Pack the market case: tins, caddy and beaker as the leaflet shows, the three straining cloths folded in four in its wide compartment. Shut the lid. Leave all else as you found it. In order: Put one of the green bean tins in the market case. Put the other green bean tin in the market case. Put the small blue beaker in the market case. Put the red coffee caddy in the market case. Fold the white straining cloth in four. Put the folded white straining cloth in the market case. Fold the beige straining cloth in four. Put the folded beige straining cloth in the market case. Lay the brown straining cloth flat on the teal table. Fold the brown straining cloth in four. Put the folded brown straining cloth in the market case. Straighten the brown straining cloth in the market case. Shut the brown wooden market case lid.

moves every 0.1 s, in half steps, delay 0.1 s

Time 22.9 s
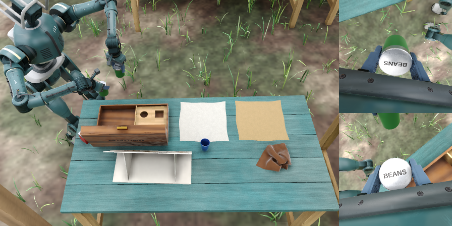C554 R387842550531577556587500451056e299800490 L405843582500600500413500548056e394774655

B503520492
B503516494
B502512495
B501508496
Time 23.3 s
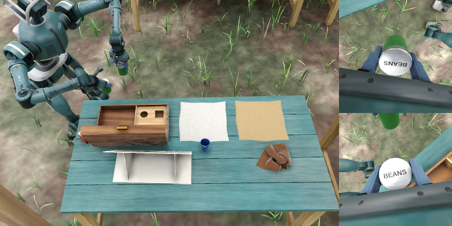C554 R390842554533577555586500449056e302800498 L409843586500600500414500551056e401774660

hold
B501502499
B502503497
B504506494
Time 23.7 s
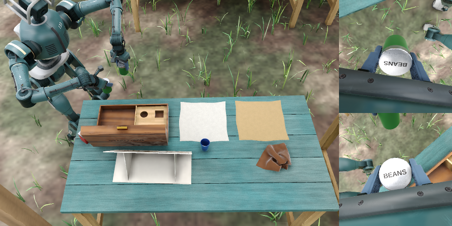C554 R391842554533576555586500449056e302800499 L410843586500600500414500551056e403774660

B505508491
B507511489
B508514486
B510516483
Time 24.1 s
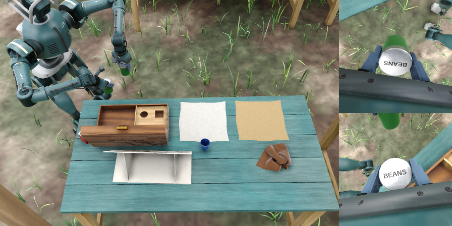C554 R393842553535576554584500446056e303800501 L414843585500600500416500554056e408774658

B511518480
B513520478
B514522476
B516524474
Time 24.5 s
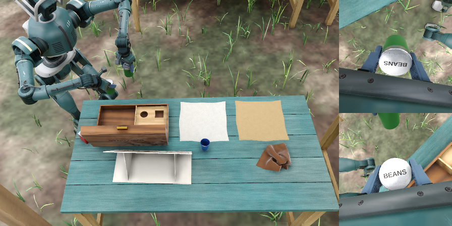C554 R397842552538576552581500441056e303800504 L419843582500600500419500559056e416774656

B517526472
B518527470
B520529467
B521531465
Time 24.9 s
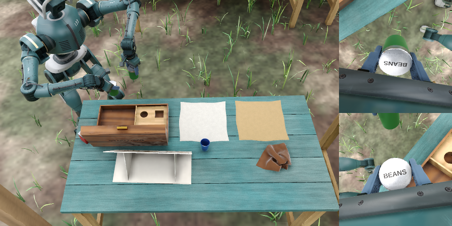C554 R402842548542577548575500434056e305800509 L427843576500600500424500566056e430774651

B522533464
B522534463
B523535462
B524536460
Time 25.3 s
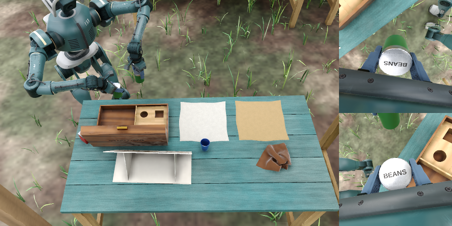C554 R409842543547577543568500426056e308800515 L437843569500600500432500574056e448774642

B525537459
B525537458
B526538458
B526539458
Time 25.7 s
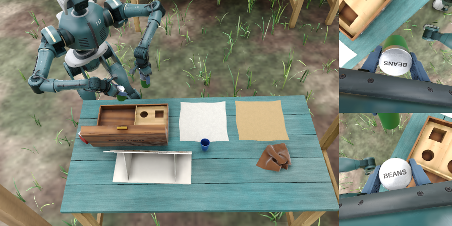C554 R416842537553577537558500418056e311800521 L446843558500600500442500581056e466774630

B526539457
B526539457
B526539457
B526538457
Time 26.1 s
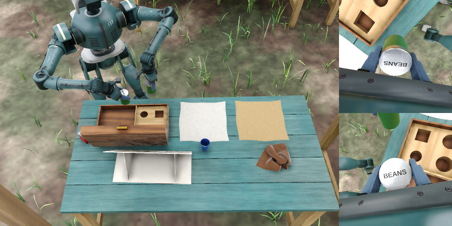C554 R422842530557576530547500412056e316800527 L455843547500600500453500588056e484774616

B526538457
B526538458
B525537459
B525536460
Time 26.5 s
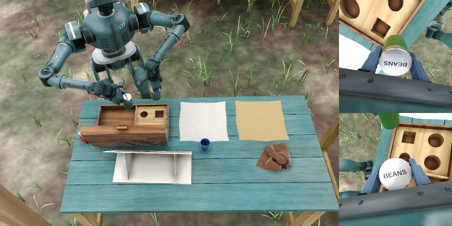C554 R427842521560577522535500406056e322800533 L462843534500600500465500594056e500774598

B524536461
B523535462
B522533463
B521531465
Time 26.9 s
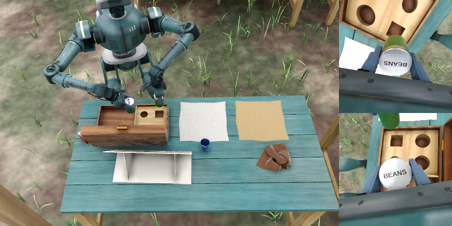C554 R431842513563577515523500403056e328800537 L467843522500600500476500597056e512774581

B520530467
B519529469
B517527470
B516525472
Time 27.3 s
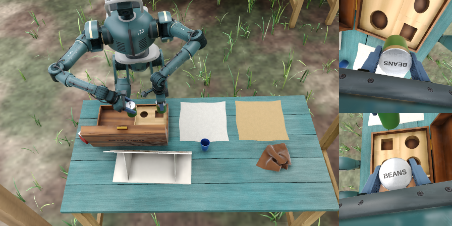C554 R433842506564577509514500401056e333800540 L470843511500600500486500599056e521774565

B515523475
B514521477
B512518480
B510516482
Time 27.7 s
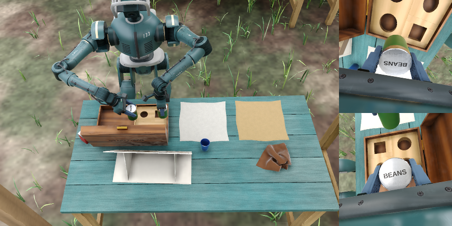C554 R434842501564577504506500400056e337800543 L471843503500600500494500600056e527774552

B509514485
B508512487
B506509490
B504507492
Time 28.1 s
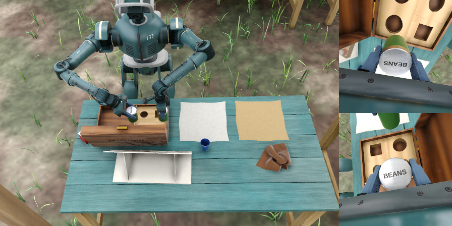C554 R434842498564577501502500400056e340800544 L472843498500600500498500600056e530774544

B502505495
hold
hold
hold
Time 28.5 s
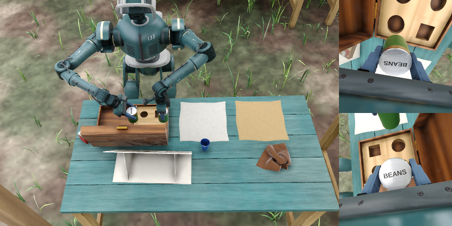C554 R435842497564577500501500400056e341800544 L472843497500600500499500600056e531774542

hold
hold
R536518492 L472522491
R565542488500502500500 L450546484500502500500
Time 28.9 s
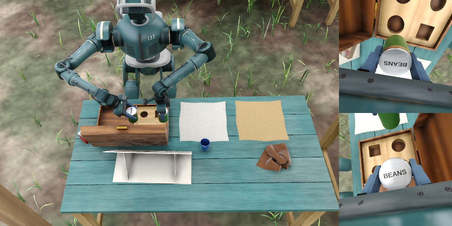C554 R435842497564577500500500400056e341800544 L471843497500600500499500600056e531774542

R553574489 L463572488
R521586497e520536491 L489580495e482534484
R503560502 L499554502
hold
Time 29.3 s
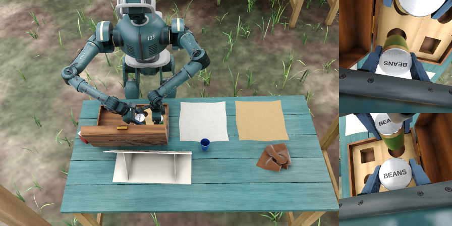C554 R444857495564577500500500400056e349807540 L465859495500600501500499600056e523781537

hold
hold
R504518498500502500500 L497518501
R507536497 L493534503
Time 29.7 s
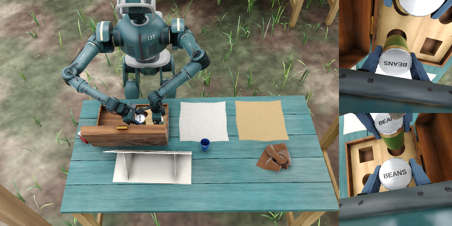C554 R444859495564577499500500400056e349808540 L465859495500600500500500600056e523781536

R507538497 L495536504
R504530498 L496528502
R500526500 L499524502
R500522500 L500520500
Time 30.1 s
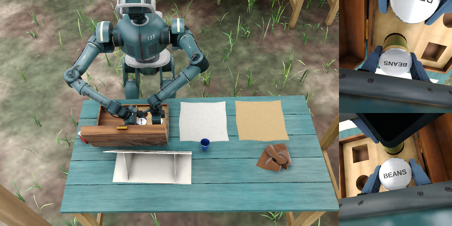C554 R445867495564577499499500400056e351813539 L464867496500600500500500600056e522786535

R500512500500502500500 L500512500
hold
hold
hold
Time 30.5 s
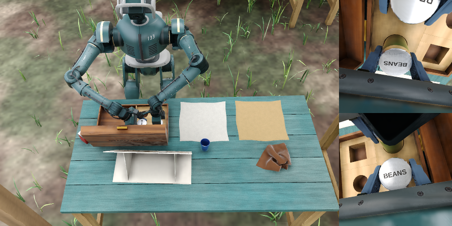C554 R445869495564577499498500400056e351813540 L464869496500600500500500600056e522787535

R500508500 L500508500
R500518500 L500516500499502502500
R500522500500498500500 L500522500
R500520500 L501520498
R500512500 L500512500
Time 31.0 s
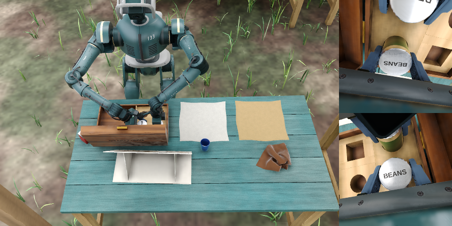C554 R445872495564577499499500400056e351815540 L464872496499600500501500600056e522789534

hold
L500500500
hold
R500500500
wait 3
R500500500500500500518 L500500500500500500518
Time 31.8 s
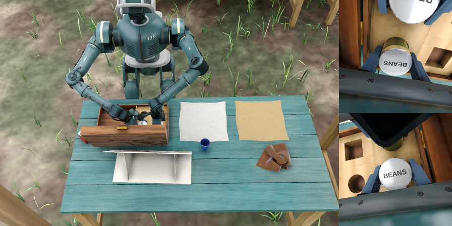C554 R445873495564577499499500400056e352816540 L464874495499600500501500600056e522790534

hold
hold
hold
R498498499 L500498500
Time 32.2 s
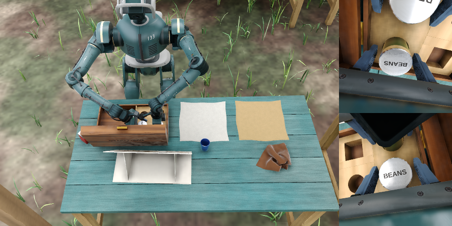C554 R445873495564577499499500400074e352816540 L464874495499600500501500600074e522790534

R490468501 L500466500
R477430502 L502424501
R453422505502506504500 L515410503500488500500
R430438512503512509500e446450527 L533424505501470498500e529454521
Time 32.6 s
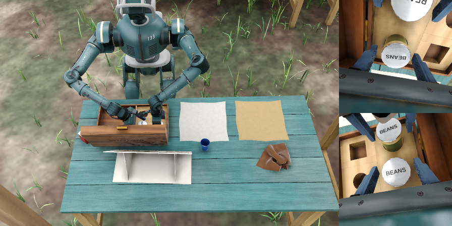C554 R443866495564577499499500400074e349813540 L464866495499600500501500600074e523786535

R412462514504516512500e437456538 L550448504501454498500e537462524
R401482519505518515500e436468547 L561468506500442500500e545472527
R396494520506520516500e437476552 L565482507500438500500e548480529
R396494520506522516500e442478556 L568486502500436500500e545488527
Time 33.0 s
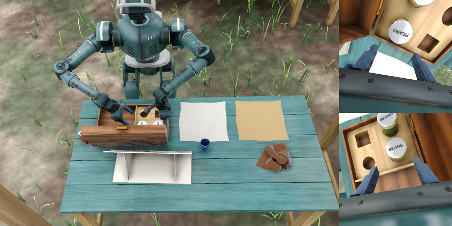C554 R425856498557582494487502401074e336804548 L474853497500600500469500595074e532778541

R395494515506522516500e450480555 L576494485501442498500e540496523
R394496512506522516500e455484554 L583500468501452498500e531504518
R396502499506522516500e465490546 L586508453500458500500e524512511
R398504481505520515500e476494532 L584512445500462500500e515518503
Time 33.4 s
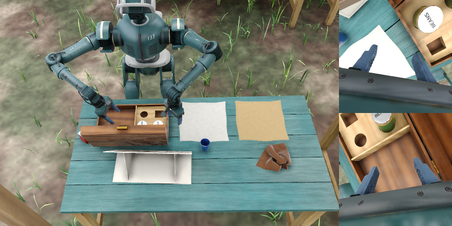C554 R402855502546588489470504405074e324800561 L490852494500600500432500574074e540777546

R398506469505520515500e486494522 L584514440501464498500e505522496
R399510465506520516500e491496513 L584516440501464498500e500524493
R400510463506520516500e496498507 L581514441498464499500e495524490
R400510463505520515500e498496503 L581514441498464499500e488528485
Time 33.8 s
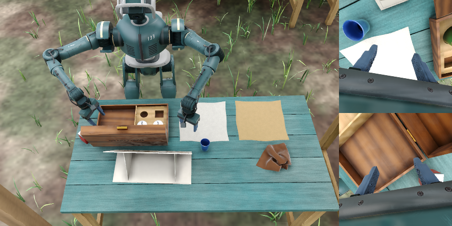C554 R380856496534593487455503411074e320798566 L509854481500600501414500552074e542781545

R399510465505520515500 L584514440500466500500e478534479
R401508464505520515500 L581512441500466500500
R434506476502514511500 L555508460499476497500
R475502491
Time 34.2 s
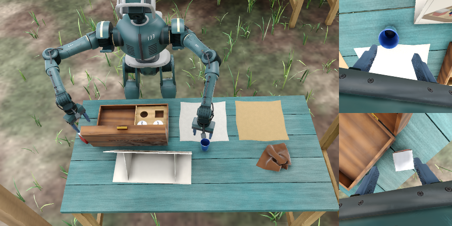C554 R356858488520597486441501419074e320798566 L528858467499600501403499524074e536790540

hold
L500498500
hold
hold
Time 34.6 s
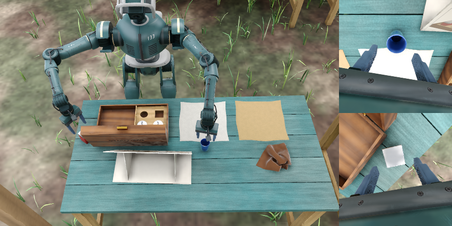C554 R354858488519597486440500420074e320798566 L529858466500600501403500523074e536790540

R517526492 L498530496499500502500
R533552483 L496558495
R527562484 L496566495
R512554493 L497554498498500499500
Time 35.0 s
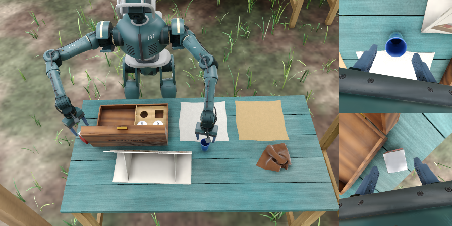C554 R358864486519597486440500420074e322800563 L529864466500600500403500523074e535794539

R503550499498500499500 L497548501
R502546501 L500544500
R500530500 L500528500
hold
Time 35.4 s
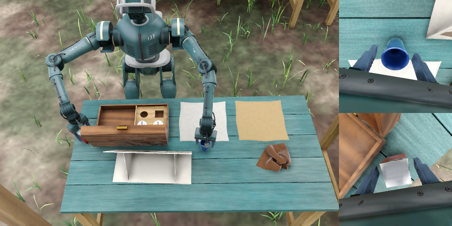C554 R359875485519597485440500420074e324804561 L528875465500600500403500523074e533801538

L502498501
hold
R500500500500500500470 L500500500500500500475
L500500500
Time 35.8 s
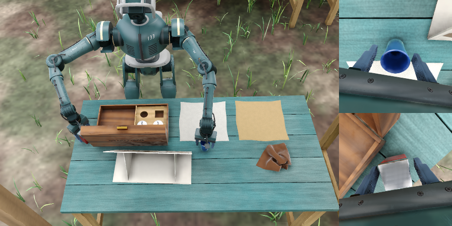C554 R359876485519597485440500420074e324805561 L528876465500600500403500523074e534801538

hold
hold
hold
hold
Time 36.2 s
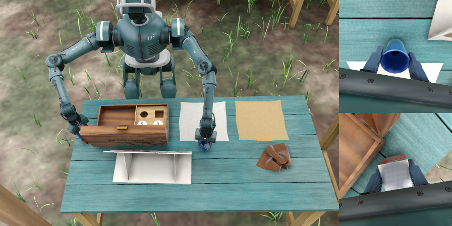C554 R359876485519597485440500420050e324805561 L528876465500600500403500523051e534801538

hold
R500500500500500500492
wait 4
R500456500e496478502 L500494500
R503412499e494478506 L500486500e500486500
R508394503e496462507 L500480500e498490499
R519404508 L498480499e499486502
